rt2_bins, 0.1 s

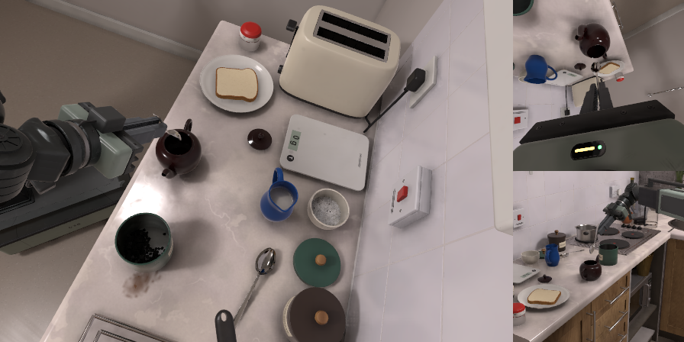R 357 -545 210, 73 33 -60, -41 91 0, 7. Camera 293 -872 703, 34 33 -88, 87 -46 17

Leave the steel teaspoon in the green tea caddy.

0 118 116 130 127 126 124 254
